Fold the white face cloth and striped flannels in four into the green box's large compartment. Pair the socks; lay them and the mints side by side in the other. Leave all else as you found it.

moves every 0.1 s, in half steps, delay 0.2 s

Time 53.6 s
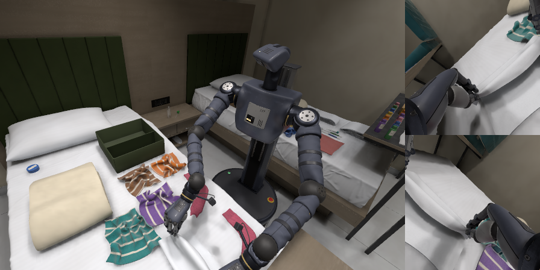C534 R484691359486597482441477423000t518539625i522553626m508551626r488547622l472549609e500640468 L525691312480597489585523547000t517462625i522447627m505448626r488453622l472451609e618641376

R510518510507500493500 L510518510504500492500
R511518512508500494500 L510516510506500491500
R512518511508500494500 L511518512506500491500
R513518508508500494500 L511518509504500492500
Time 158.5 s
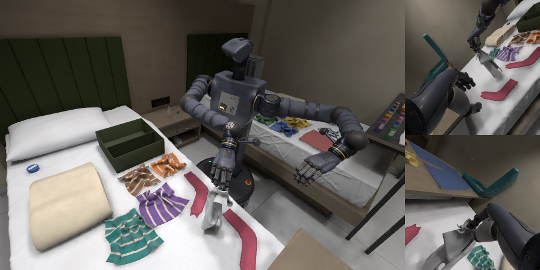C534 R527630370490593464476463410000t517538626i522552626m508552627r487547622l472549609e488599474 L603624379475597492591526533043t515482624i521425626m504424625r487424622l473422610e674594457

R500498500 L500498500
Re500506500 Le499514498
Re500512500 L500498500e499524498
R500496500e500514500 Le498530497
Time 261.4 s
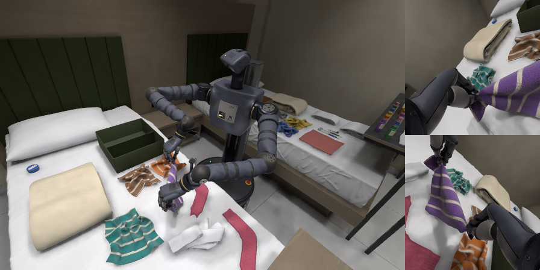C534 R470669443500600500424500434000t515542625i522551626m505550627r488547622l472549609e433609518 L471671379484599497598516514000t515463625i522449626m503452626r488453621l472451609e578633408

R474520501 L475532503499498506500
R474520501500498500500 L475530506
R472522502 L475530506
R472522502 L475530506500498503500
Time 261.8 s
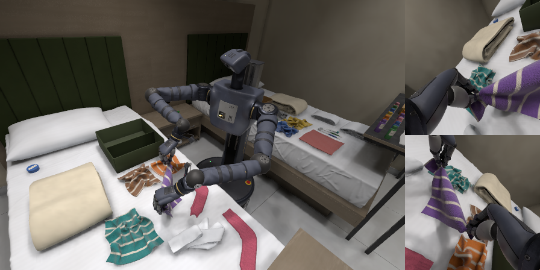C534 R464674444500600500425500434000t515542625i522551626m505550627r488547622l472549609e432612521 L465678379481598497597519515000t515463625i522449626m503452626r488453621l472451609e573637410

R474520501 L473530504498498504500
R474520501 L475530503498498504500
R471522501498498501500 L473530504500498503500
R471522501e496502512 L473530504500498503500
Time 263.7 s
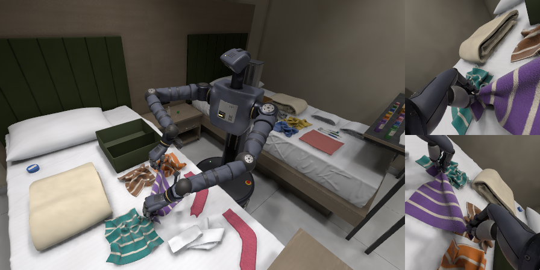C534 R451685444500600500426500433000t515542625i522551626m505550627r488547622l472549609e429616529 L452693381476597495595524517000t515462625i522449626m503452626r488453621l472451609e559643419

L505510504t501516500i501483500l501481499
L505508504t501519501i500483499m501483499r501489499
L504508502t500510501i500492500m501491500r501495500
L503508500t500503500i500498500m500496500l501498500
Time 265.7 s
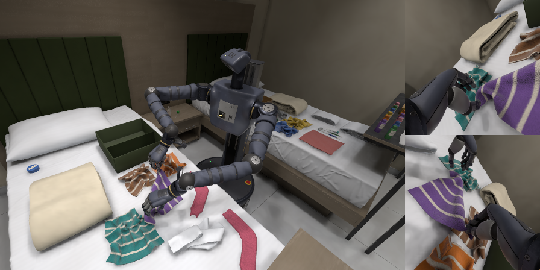C534 R450685444487599508448500415000t515543625i522552626m505550627r488547622l472549609e429613529 L457688384478598495596522520032t515477624i521430625m504429625r487429621l473427609e566641414

L535508546505480489500
L535510546505478489500
L534508545505480489500e521500492
L532508546504480488500
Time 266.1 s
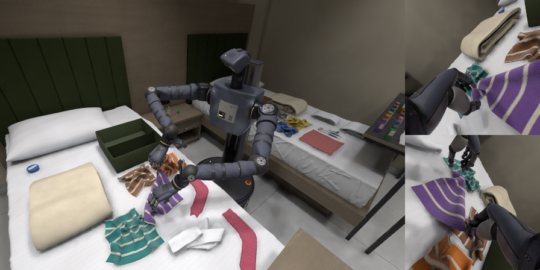C534 R450685444485598508453500412000t515543625i522552626m505550627r488547622l472549609e429613529 L463686391485599496594515531032t515477624i521430625m504429625r487429621l473427609e573641412

L534508545504480488500
L532510546505480489500
L525518536504482492500
L517530527504486495500
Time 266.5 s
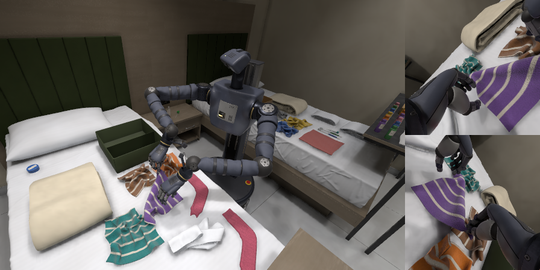C534 R450685444485598508453500412000t515543625i522552626m505550627r488547622l472549609e429613529 L471688401494600497589507545032t515477624i521430625m504429625r487429621l473427609e577642411

L513534522502488496500
L512534521502488496500
L513534522502488496500
L512534521503490498500
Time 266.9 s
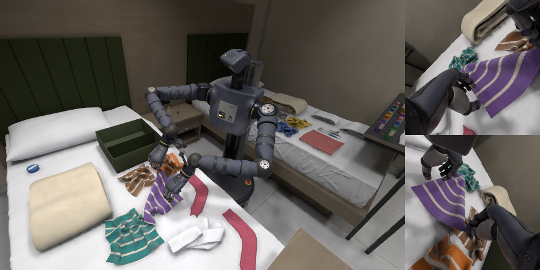C534 R450685444485598508453500412000t515543625i522552626m505550627r488547622l472549609e429613529 L476694408498600498583502556032t515477624i521430625m504429625r487429621l473427609e578646412

L506528513502494499500
L502520506
L501516502
L500516500e500500500
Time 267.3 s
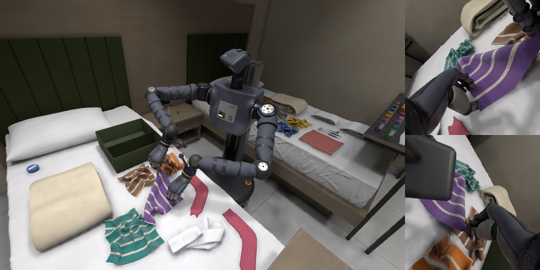C534 R450685444485598508453500412000t515543625i522552626m505550627r488547622l472549609e429613529 L478701411500600500579500562032t515477624i521430625m504429625r487429621l473427609e578650414

L500514500
L499508498
L500508500
L500508500
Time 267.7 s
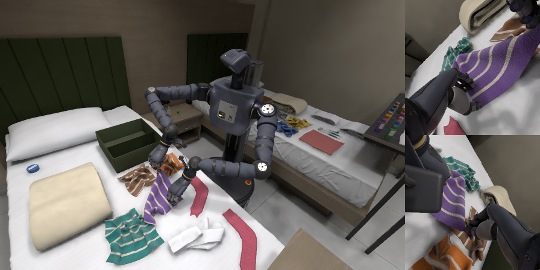C534 R450685444485598508453500412000t515543625i522552626m505550627r488547622l472549609e429613529 L478704412500600500579500562032t515477624i521430625m504429625r487429621l473427609e578650414

L500508500
L501508502
L501508502
Lm500500501
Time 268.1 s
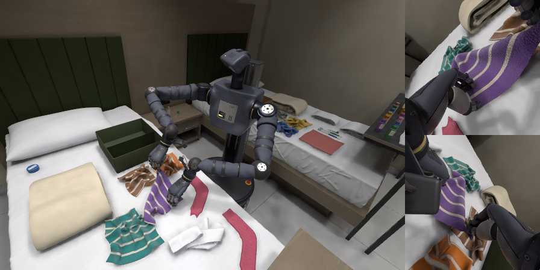C534 R450685444485598508453500412000t515543625i522552626m505550627r488547622l472549609e429613529 L478706412500600500579500562032t515477624i521430625m504430625r487429621l473427609e578651415

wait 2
Lt500495500i500505500m500505500r500505500l500504500
hold
Lt500495500i500505500m500505500l500505500
L503506500t500495500i500505500m500505500r500505500l500505500
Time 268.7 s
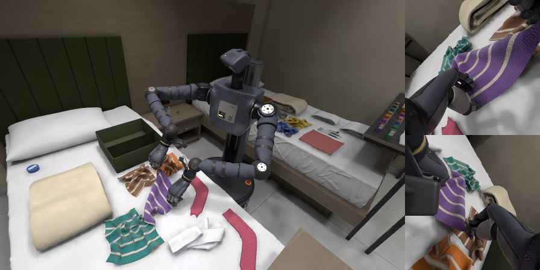C534 R450685444485598508453500412000t515543625i522552626m505550627r488547622l472549609e429613529 L478706412500600500579501562031t515476624i521431625m504430625r487430621l473428609e578651415

Lt500495500i500505500m500505500l500505500
Lt500495500i500505500m500506500r500505500l500506500
Lt500495500i500506500m500505500r500505500l500506500
Lt500494500i500506500m500506500r500505500l500506500
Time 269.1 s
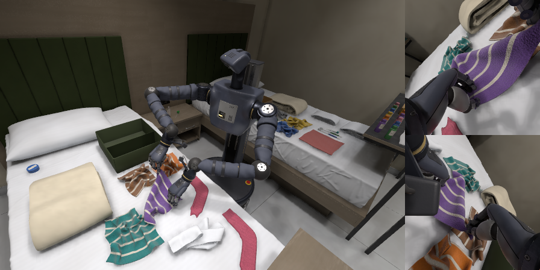C534 R450685444485598508453500412000t515543625i522552626m505550627r488547622l472549609e429613529 L478706412500600500579500562019t515471625i521437626m504436625r487437621l473435610e578651415

Lt500494500i500506500m500506500r500505500l500506500
Lt500493499i500507499m500506499r500505500l500506500
Lt500493499i500507499m500506499r500505500l500506500
Lt500493499i500506499m500506499r500505500l500506500
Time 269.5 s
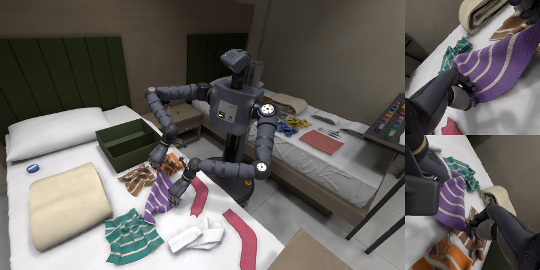C534 R450685444485598508453500412000t515543625i522552626m505550627r488547622l472549609e429613529 L478706412500600500579500562009t515466625i521443626m504441626r487443621l472442610e578651415

Li500506499m500505500r500505500l500505499
Lt499498499i500507498m501506499r500505500
Li500503499m501506499r500504500
Lt500488497i499506498m501503498r500503500
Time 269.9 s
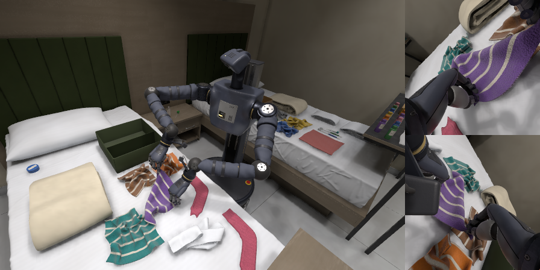C534 R450685444485598508453500412000t515543625i522552626m505550627r488547622l472549609e429613529 L478706412500600500579500562002t516463625i521447626m503447626r487449622l472449610e578651415

Lt502472489i498513494m500506496
Lt505459479i497521490m501510494
Lt506457475i497524488m501511494
hold
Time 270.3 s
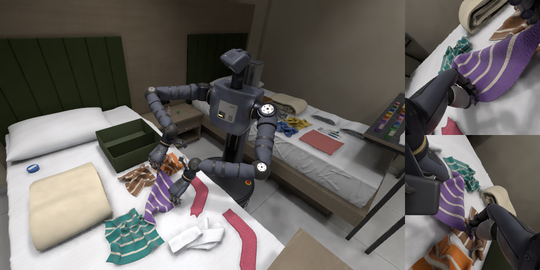C534 R450685444485598508453500412000t515543625i522552626m505550627r488547622l472549609e429613529 L478706412500600500579500562000t515462625i521448626m504449625r487453622l472451609e578651415

Li497523488
Li497524488m499512494
Lt505457476
hold
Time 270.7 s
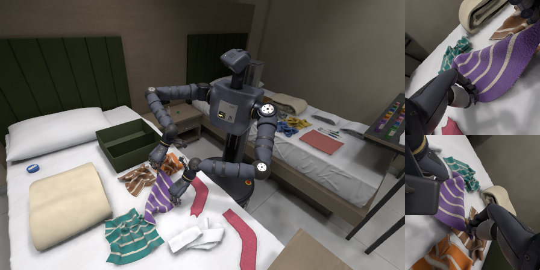C534 R450685444485598508453500412000t515543625i522552626m505550627r488547622l472549609e429613529 L478706412500600500579500562000t516461625i522448626m505448625r487453622l472451609e578651415

Lt505457475i498526487m503510495
hold
hold
Lm503511494
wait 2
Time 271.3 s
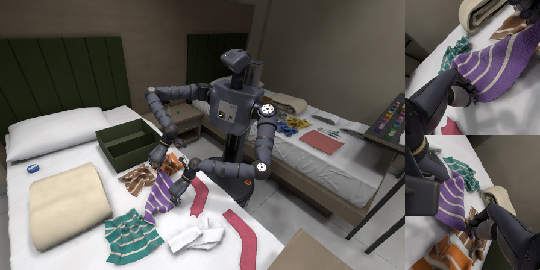C534 R450685444485598508453500412000t515543625i522552626m505550627r488547622l472549609e429613529 L478706412500600500579500562000t515460625i521448626m502451625r487453622l472451609e578651415

Lt505457475
hold
Li497527487
hold
R500500500
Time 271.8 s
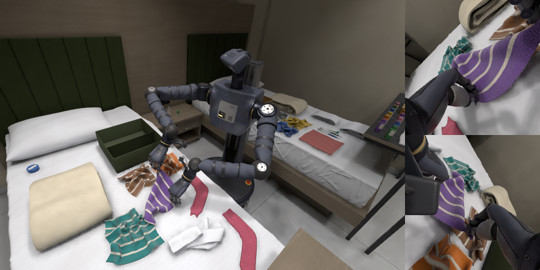C534 R450685444485598508453500412000t515543625i522552626m505550627r488547622l472549609e429613529 L478706412500600500579500562000t517460625i522447626m506450625r487453622l472451609e578651415

hold
L502500499499502498500
R500498500 L505492497496506498500
L507484495495510496500
R500496500500502500500 L505480494495512496500
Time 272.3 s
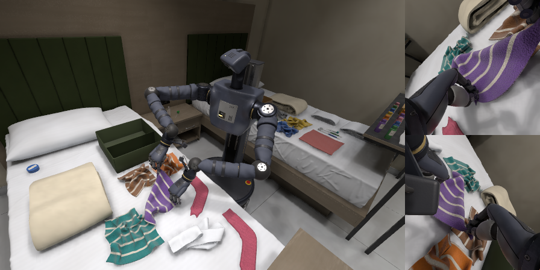C534 R450685444485598508453500412000t515543625i522552626m505550627r488547622l472549609e429613529 L478705411501600499580500561000t517460625i522448626m507450626r487453622l472451609e578651415

R500496500 L505478494495512496500
R502496499500502500500 L505478494495512496500
R502496499500502500500 L505478494495512496500
R500496500500502500500 L505478494495512496500
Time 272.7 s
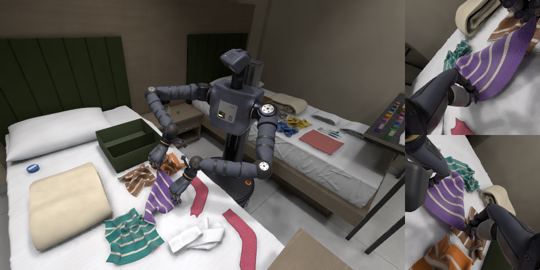C534 R450684444485599508452500412000t515543625i522552626m505550627r488547622l472549609e429613529 L479702410503600495584500554000t517460625i522448626m507450625r487453622l472451609e579648413

R500492497500504500500 L504474492495508496500
R499482491497506500500 L504462485494504499500
R500476486497506500500e505484489 L502454479497500502500e505486494
R498472484497506500500 L504452478e506472488
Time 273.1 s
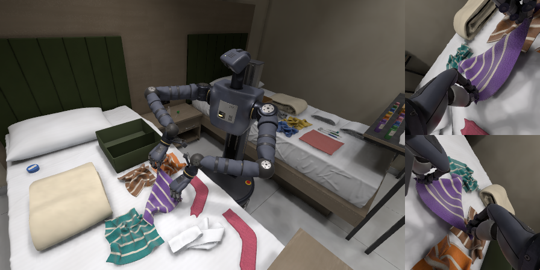C534 R450682444485599508449500414000t515543625i522552626m505550627r488547622l472549609e429613528 L481696408505599491588500547000t517460625i522448626m507450626r487453622l472451609e580645411

R498472484497506500500 L502452479e505466487
R498474484497506500500 L502450479498500501500e505472489
R498474484497508500500 L502452479498498501500e504476492
R498472484497508500500 L502452479497498502500
